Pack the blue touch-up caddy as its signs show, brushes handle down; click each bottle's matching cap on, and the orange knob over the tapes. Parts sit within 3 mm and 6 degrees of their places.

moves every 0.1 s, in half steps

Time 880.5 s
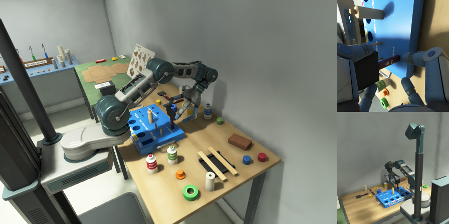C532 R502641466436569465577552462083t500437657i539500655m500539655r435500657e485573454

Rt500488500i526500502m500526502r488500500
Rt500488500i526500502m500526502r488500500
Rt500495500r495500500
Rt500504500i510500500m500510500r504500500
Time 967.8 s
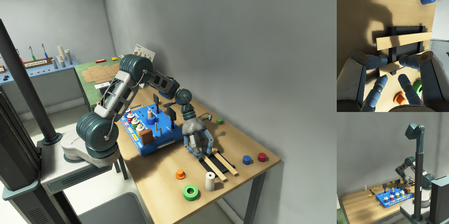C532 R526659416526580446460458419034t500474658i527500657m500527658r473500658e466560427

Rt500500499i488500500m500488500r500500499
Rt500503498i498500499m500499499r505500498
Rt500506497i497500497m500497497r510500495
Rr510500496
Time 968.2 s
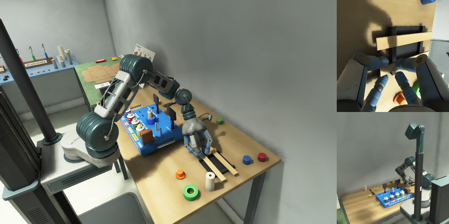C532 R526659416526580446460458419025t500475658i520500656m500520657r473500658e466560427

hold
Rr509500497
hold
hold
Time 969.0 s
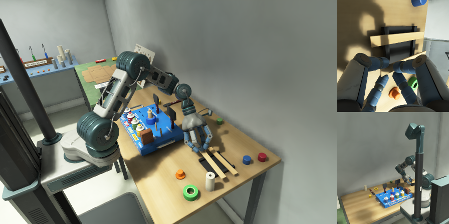C532 R526652416526580446460458418017t500477657i514500653m500512653r474500658e464557426

R500462500
R500486500
hold
hold
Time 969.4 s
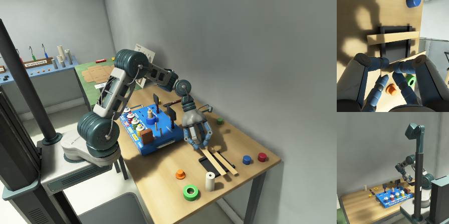C532 R526647416526580446460458418016t500477657i513500652m500512652r474500658e463554425

R498470510497492503500
R498440521495482507500
R495428541492464514500
R493432558487450520500
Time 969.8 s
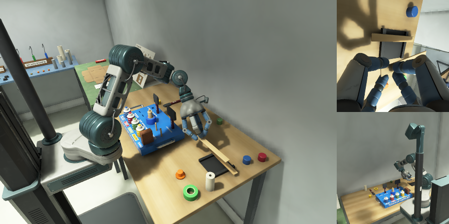C532 R525635422530580448479452415016t500477657i513500652m500512652r474500658e459550425

R489444567483442523500
R488456569483442523500r517501493
R485464565482442523500
R483470565482440523500r517501493
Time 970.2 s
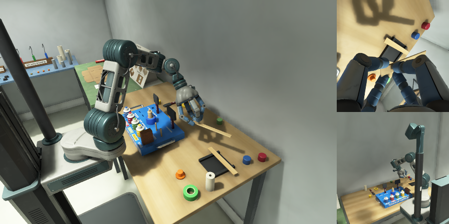C532 R522626436538579453525442422016t500477657i513500652m500512652r474500658e454545429

R481474564480440522500r517501493
R480476563478442521500r517501493
R477478564478442521500r517502493
R475478563478442521500r517502493
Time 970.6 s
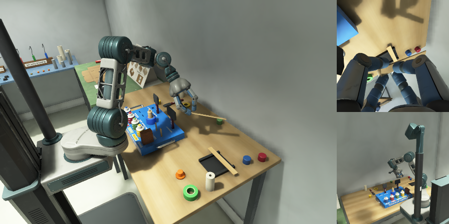C532 R518621450545579459563439451016t500477657i513500652m500512652r474500658e449543433

R474478561477442518500r517502492
R472478560478440517500r517502492
R470478561476440516500r517502493
R467478558476442516500r517502493
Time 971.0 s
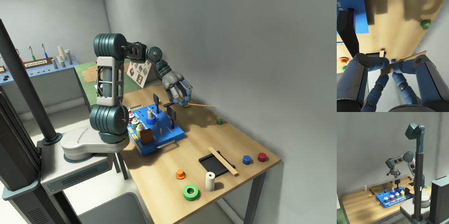C532 R511616463552579467582443495016t500477657i513500652m500512652r474500658e445541436

R465480557474442515500r517502493
R464480554474442515500r517502493
R462478553473442512500r517502493
R462478553473442512500r517502492
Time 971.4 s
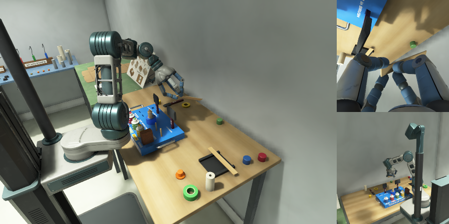C532 R504612475557578475580455540016t500477657i513500652m500512652r474500658e440539438

R458480552472442510500r517502492
R457480549472442510500r517502492
R455478548470442509500r517502493
R456478546471442507500r517502493
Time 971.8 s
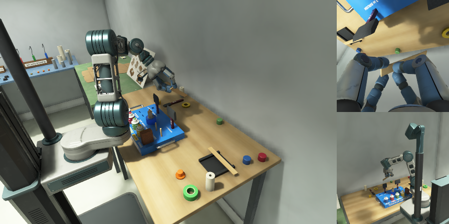C532 R494607486560578484556473578016t500477657i513500652m500512652r474500658e436538439

R452480545471442507500r517502493
R452478540470442504500r517502493
R450478540470442504500r517502492
R450480540471442503500r517502492
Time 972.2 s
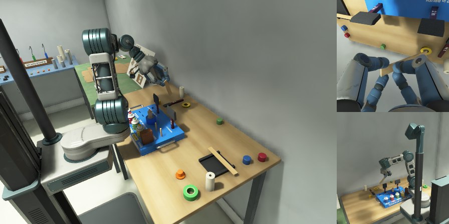C532 R484602495562578494518493598016t500477657i513500652m500512652r474500658e433537440

R449480537469442502500r517502492
R447480536470442500500r517503493
R446480534470442498500r517503493
R445480531468442497500r517503493
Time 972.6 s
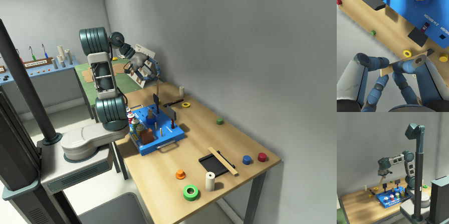C532 R473598503563577504475516595016t500477657i513500652m500512652r474500658e430536440

R446482529468442497500r517503492
R444486528469442496500r517503492
R443490526470442494500r517503492
R444496524470442494500r517503493
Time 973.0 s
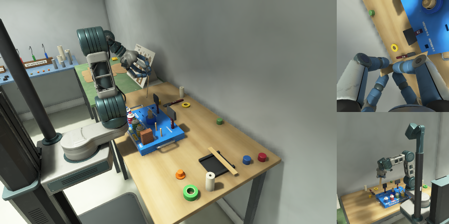C532 R461595509562577514439537570016t500477657i513500652m500512652r474500658e427535441

R445506522470442494500r517503493
R444518519471444492500r517503493
R447542517473448491500r517503492
R456562512477456492500r517503492
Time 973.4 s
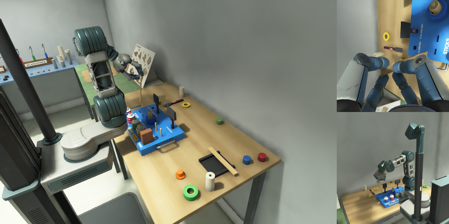C532 R449602513560577522421553533016t500477657i513500652m500512652r474500658e426535441

R473566506486472496500r517503492
R488556502494488499500r517503493
R497534501r517503493
Rr517503493
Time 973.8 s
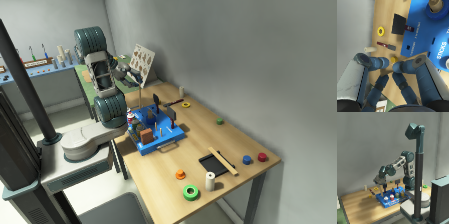C532 R446612514559577524420555523016t500477657i513500652m500512652r474500658e425536442

Rr517503492
Rr517503492
R499500497r517503492
R495510491502500501500t499509497r517503493
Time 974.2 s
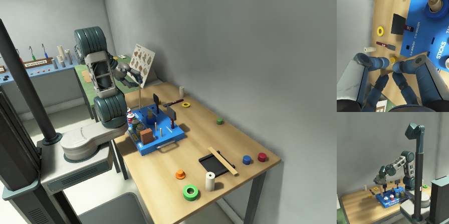C532 R446612513559577524419555523016t500477657i513500652m500512652r474500658e425535442

R492520488r517503493
R496520494r517503492
R501514503r517503492
R504510506r517503492
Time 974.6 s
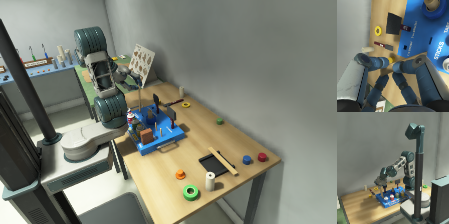C532 R446615513559577525419554523017t500476658i513500652m500512652r474500658e425536442

R503506508r517503493
R501504509r517503493
R498504510r517503493
R498504506r517503493
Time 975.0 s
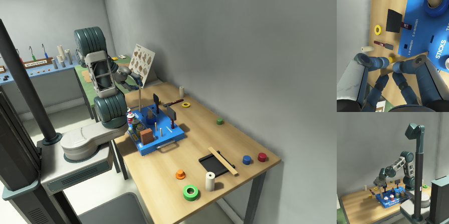C532 R446617515559577525419554523017t500476658i513500652m500512652r474500658e424536443

R500504500r517503493
R501504498r517503493
Rt499509496r517503493
Rt499509496r517503493
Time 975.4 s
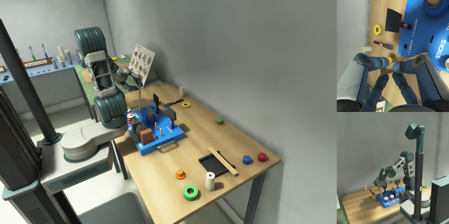C532 R446617514559577525419554523016t500476658i513500652m500512652r474500658e424536444

Rt499509496r517503492
R497500497503500499500t499511495i496500498m500496498r520504490
R489502480514502493500t499514493i492500495m500492495r525504487e497504481
R479506463526502485500t499515493i491500495m500491495r525504487
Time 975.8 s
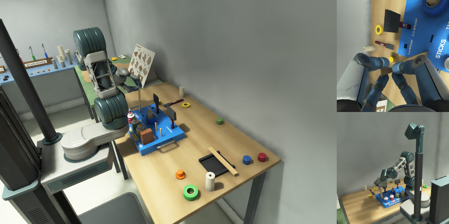C532 R444618512562573529422555528014t500477657i511500651m500510651r474500658e424536442

R477512453531502483500t499515493r525504487
R478518460529502484500t499514493r525504487
R491524476517502490500t499514493r525504487
R499524491t499514493r525504487
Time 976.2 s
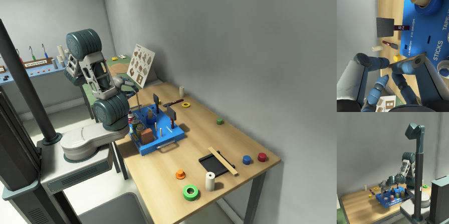C532 R441621505569561540427557538013t500477657i511500651m500509651r474500658e419537440

R503520499t499514494r526504487
R502514501t499511495i495500497m500495497r520503491
R496506498t500504498i498500499m500498499r507501497
R493502497t500499500i501500500m500501500r499500500
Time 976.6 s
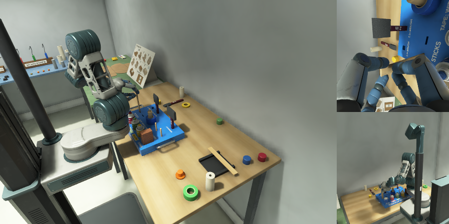C532 R441624505569561540427557538014t500477657i511500651m500510651r474500658e418538441

Rt500497500i503500500m500503500r497500500
R499496497t500500499i501500500m500501500r500500499
R503468499t500499500i502500500m500502500r499500500
R508438497499502502500t500491500i512500502m500513502r492500499
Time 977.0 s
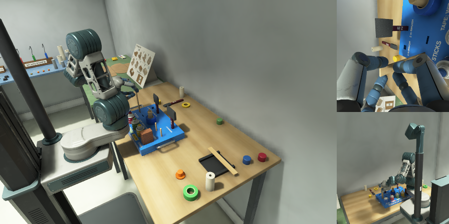C532 R441619505568561540427557538020t500474657i514500652m500513652r470500658e419537440

R530422491498508506500t500479500i525500505m500526505r481500499
R555422482497514507500t500482500i524500505m500526505r484500499
R580442471497522512500t500491500i518500503m500519503r492500500
R595466460496528515500t500499500r499500500
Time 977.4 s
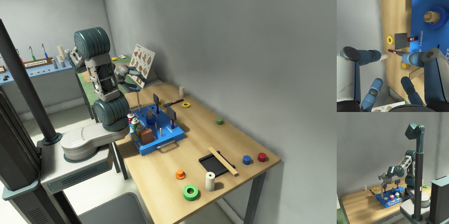C532 R451606501568566532427553544064t500455657i538500656m500538657r455500657e430535431

R601486452495530517500i505500501m500505501r502500500
R597500446497530518500t500501500i503500501
R593508440497530518500
R590512436497530518500m500501500
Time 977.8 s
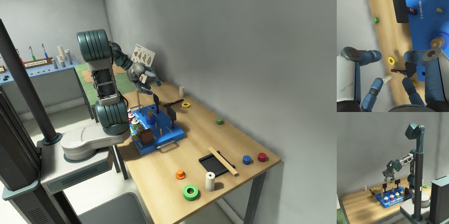C532 R474606488562577512433544559068t500456657i543500658m500543658r456500657e436535420

R586514432498530519500
R582514426500530520500
R578514420501530518500
R573514416501530518500
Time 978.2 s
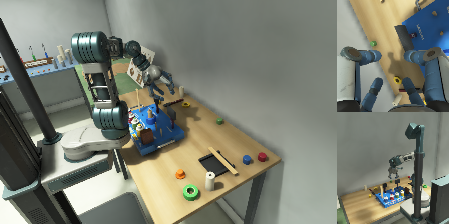C532 R489609473553585501441537572068t500456657i543500658m500543658r456500657e436535412

R567512414501530518500
R565512408503532519500
R558512405504532517500
R553512401504532517500
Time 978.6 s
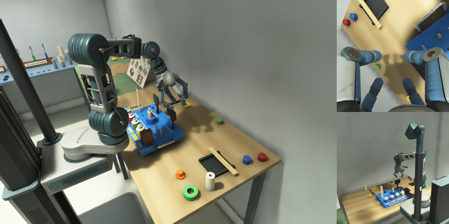C532 R503612454540591491454528584068t500456657i543500658m500543658r456500657e436535408

R545512400506532518500
R540512395506532518500
R535510393506532516500
R530510393507532514500
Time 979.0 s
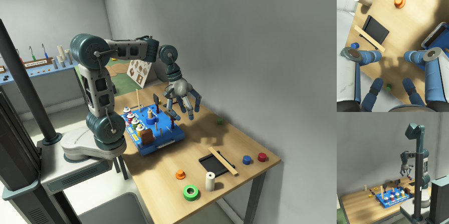C532 R512615429523596487475519595068t500456657i543500658m500543658r456500657e438535404

R522510392508532512500e515504465
R517512390508532512500
R509510387510534513500
R504510389511534511500
